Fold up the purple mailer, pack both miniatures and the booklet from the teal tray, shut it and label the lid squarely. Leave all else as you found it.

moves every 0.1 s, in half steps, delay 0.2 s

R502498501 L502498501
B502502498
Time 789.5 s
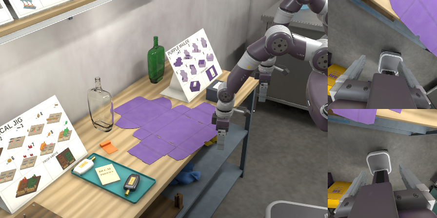C532 R613730643501600500524500597094e641608644 L557741573500600500524500597094e598628565

B507508492
B513516484
B519524476
B526531469
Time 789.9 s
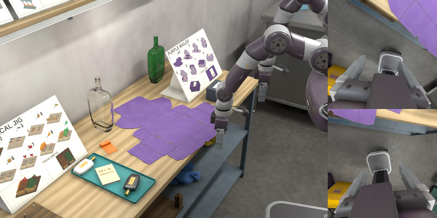C532 R611729643500600500526500597094e638608643 L554741574500600500527500596094e593628565

B532538462
B536543457
B539546453
B543549450
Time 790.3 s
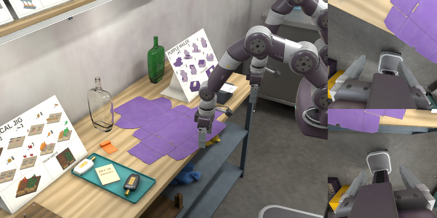C532 R597730638501600500538500592094e627608636 L531741578500600500539500592094e573628564

B544550449
B544550448
B543549449
B540547452
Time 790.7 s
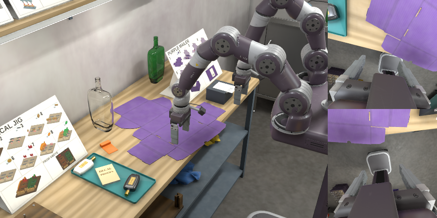C532 R580730636501600500552500585094e609608629 L505741586501600500553499585094e545628566

B538544455
B533539460
B528534466
B522527473
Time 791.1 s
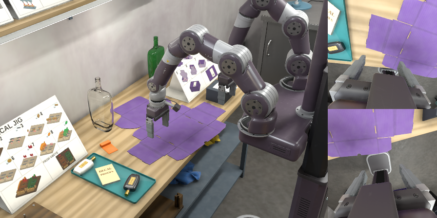C532 R566730636501600500563500578094e594608625 L485741597501600500563499577094e521628572

B516520480
B510511488
hold
hold
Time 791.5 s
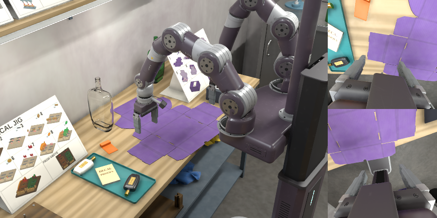C532 R560730636501600500567500574094e586608624 L478741601501600500567499574094e511628575

hold
hold
hold
hold
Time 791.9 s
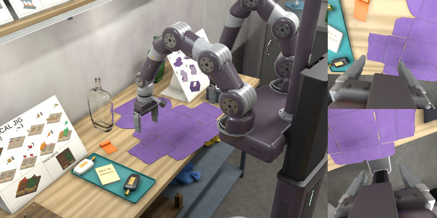C532 R561729636501600500567500574094e586608624 L479741602500600500567500574094e511628575

hold
hold
R478520535499500502493 L488524538503500499485
R453540573499500502486 L471552577505500497470
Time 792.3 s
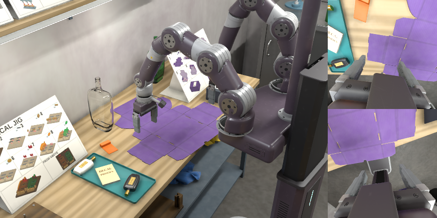C532 R561730637501600500567500574094e586608625 L478741602500600500567500574094e511628575

R442550590497500501500 L466566592504500495500
R444550589497500503493 L467566590506500496491
R447548586 L474570574
R448546584501502504493 L483576553506500500500
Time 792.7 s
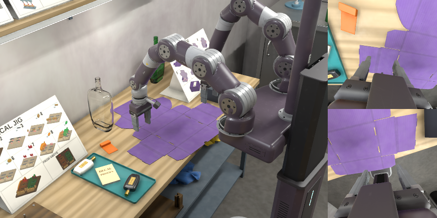C532 R548741656499600497567503574073e577620638 L471756622504600503567495574055e505647585

R446544583501502504500 L493576529
R445546585501500504493 L497570510
R443548587499500504500 L500550500502500501500
R445550585499502504496 L501530498
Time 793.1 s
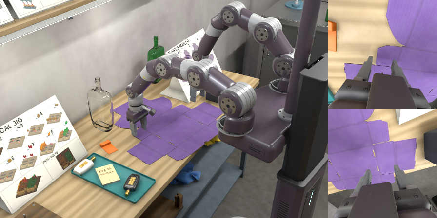C532 R537750672498600496567505574059e571636649 L469770628505600505567493574055e504666589

R454560571501500504500 L503512499
R466570554
R479574531
R493570510
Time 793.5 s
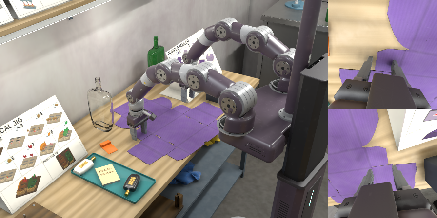C532 R527766689496600494567507574055e567658658 L469773628504600504567494574055e504669589

R497550501
R501526498501502503500
R501510498
R501506498
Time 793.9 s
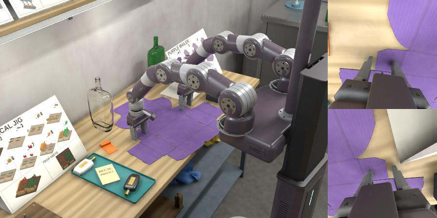C532 R526774689495600495568507573055e566669659 L469773628504600504567494574055e504669589

hold
hold
R493502489 L508504507
R485500481499498502500 L515498513
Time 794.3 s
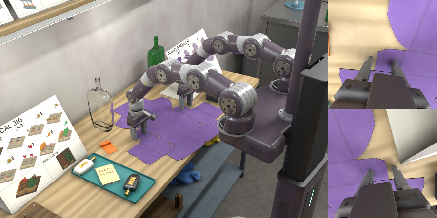C532 R526775689496600495568506573055e566669659 L469773628504600504567494574055e504669589

R485498481 L515498513
R492498487 L510498507
R496496492 L507496504
R498492493 L505492504
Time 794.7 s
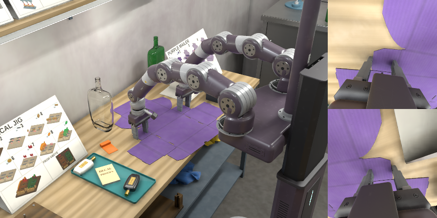C532 R524775687496600496567506574056e565668657 L471773630504600505567494574056e505669591

R498486493 L505486504
R496482492 L508482502
R496478492 L509478505
R495474490 L510474507
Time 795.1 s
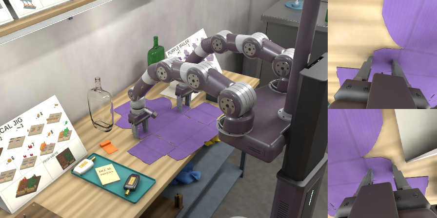C532 R524772687496600496567506574057e565666657 L471771630504600505567494574056e505667591

R492470487 L511470510
R488466484 L515468513
R483466480497500501500 L520468517
R479468474 L522468522
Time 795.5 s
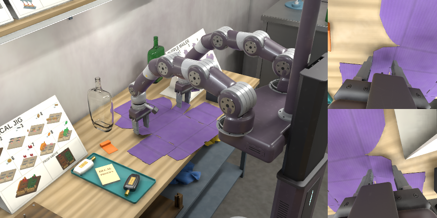C532 R522766685496600496567506574056e565660655 L472764631504600504567494574056e506661591

R474470469 L527470528
R471474466497500503497 L532474531
R467478460494500506500 L536478537506500494500
R463486457489500509500 L540484540511500491497
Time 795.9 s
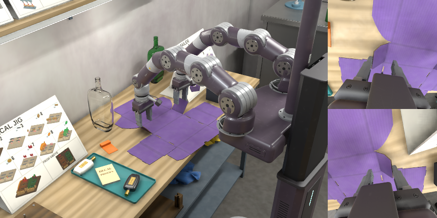C532 R518758680496600496567506574054e563655652 L477757637504600504567494574055e510656594

R462496454483500513500 L539496542515500486500
R463508457482500517497 L539508542518500483500
R470526463482500517500 L533526534520500483500
R476540471480500517500 L525542527520500483500
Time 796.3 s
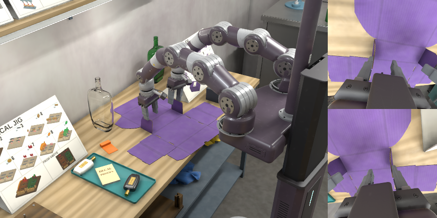C532 R509756671487598487566518572050e561654649 L485754645512598513566482573052e512655595

R485554481480498517500 L516556516518502483500
R487544489484500518500 L511546512518500485500
R497536491490500511500 L510538503511500491500
R502532492 L507532498
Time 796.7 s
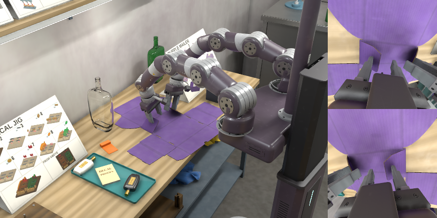C532 R505767666476593473563536569051e561664652 L489765651525593526563464569052e510665595

R503524497 L503522497
R506506502502500501500 L500508494
R519462512509500492500 L490462480491500508500
R538418525518500483511 L480420458482500517509
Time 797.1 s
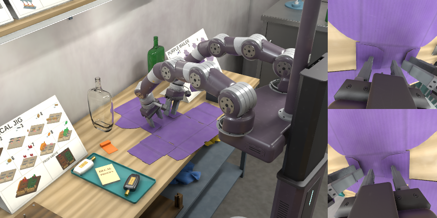C532 R505770666475593473562537569050e561669652 L489768650525593527563463568052e509669595

R570410531524500478500 L476410429478500522500
R600432530524500478519 L480432399476500522517
R614468530518500483500 L480466384480500517500
R622498533511500487510 L480496378486500510510
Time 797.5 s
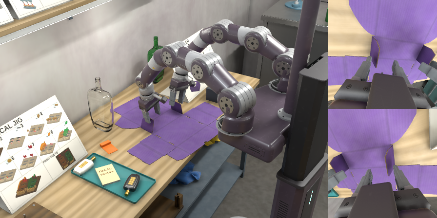C532 R519755672487598488566518573072e565647651 L484753636511598514567482573071e511648591

R622516533507500490500 L481514376490500505500
R624522533507500492504 L480520374490500505504
R617536529506500494500 L478536384
R603554527504500495500 L477554400495502503500
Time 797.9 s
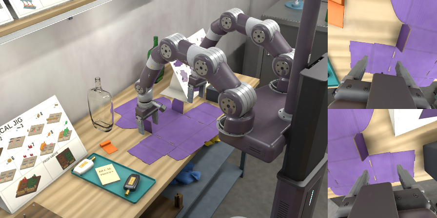C532 R545757680494600494567508574086e576640656 L479755609505600506567492574085e507640580

R573570521 L480570431
R544574514 L488574460497500501500
R521556507 L493556481
R508532501503500499500 L498530493
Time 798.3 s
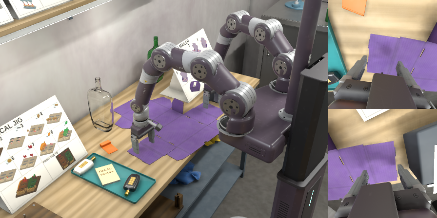C532 R561771684496600495567506574086e581649664 L475769594504600504568494573085e499650574

R503512497 L501512496
R503506497
R503506497
hold
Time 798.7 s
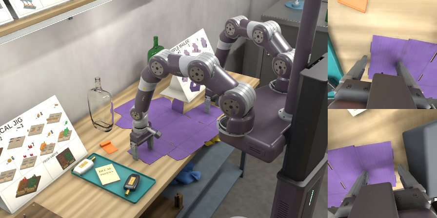C532 R562774685497600497567505574085e581652665 L474773593503600504568495574085e498653574

R501506496 L504504499
R494502494 L510502503
R487498489 L516498509
R485498489 L515498511
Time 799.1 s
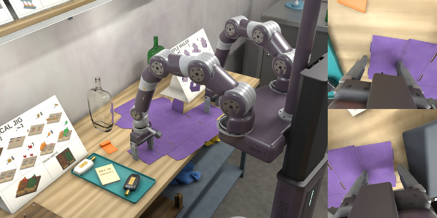C532 R561774684497600497567504574086e580653664 L475773594503600503568495574086e499653575

R490498493 L508498509
R496494494 L505494504
R497490495 L506490502
R498486493 L508486502
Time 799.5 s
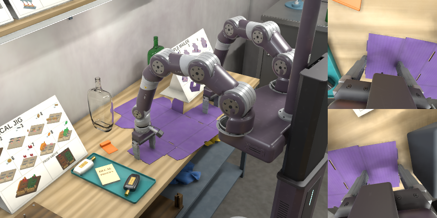C532 R559774684497600497567504574087e579652663 L476773595503600503567495574087e500653576

R498480493 L507480504
R496474492 L509476505
R493470489 L510472507
R492466487 L511466510
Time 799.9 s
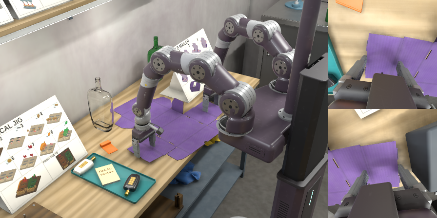C532 R559770683497600497567504574087e580649662 L477769595503600503567496574087e501649576

R488464484 L515462513
R485462481 L518460516
R482460477 L521462519
R478462472 L524464524
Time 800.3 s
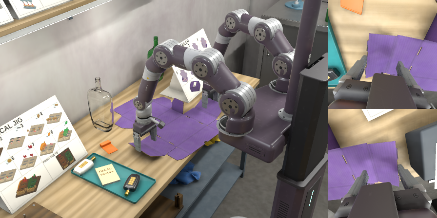C532 R557762681497600497567504574086e579642659 L479761598503600503567496574086e504642576

R474468471 L527468528
R472486468 L530484531
R471504467 L532502531
R466516462 L535514536
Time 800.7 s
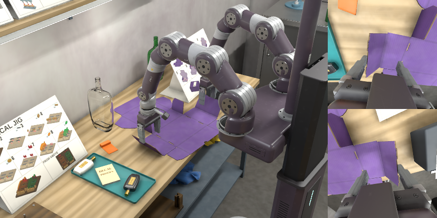C532 R552756676497600497568504574087e577636654 L484754603503600503567496574087e509637579

R463524459495500503500 L538524539
R471528466 L530528531
hold
R511524512 L490522486
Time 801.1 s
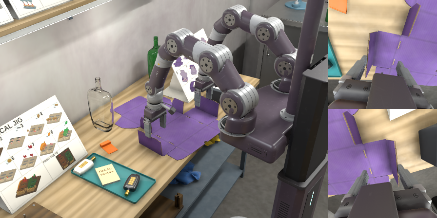C532 R547754669499600500567500574086e572636649 L490753610500600502567499574086e513637584

R534514538 L466512462
R542500545 L460498454
R540482538 L466480455
R536472512 L489472461
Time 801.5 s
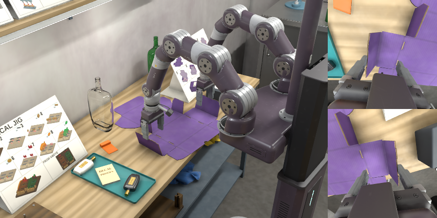C532 R552755676498600497568503574086e577636654 L484754603503600502568497574085e509637579

R534480479499500504488 L523480467502500501488
R538496447 L557496468
R542514423497500501478 L582512466501500498477
R541522412 L593520465501500496500
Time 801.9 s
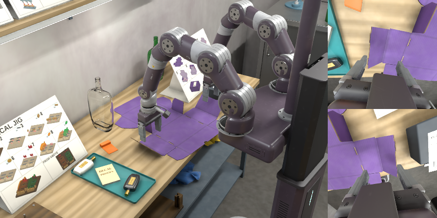C532 R560752673496600496567506574074e582631653 L487750596503600504568495573073e510631574

R538528415497500501495 L588526467501500498494
R516548436 L571546481501500498500
R494566460 L552568496
R487574481 L530576503
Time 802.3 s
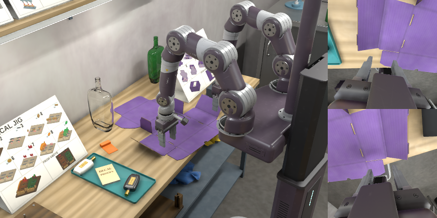C532 R567759656495600495568507573057e582634647 L505758590504600505567494574056e516633575

R490570493 L515570505
R494548498 L506548502
R498526499 L503526499
R500510500 L501510498
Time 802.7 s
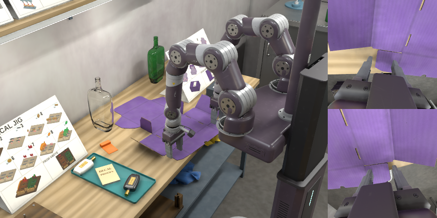C532 R564774653496600494568507573057e578648647 L510772590505600504568493573056e517647577

hold
R501508498
hold
L501502503
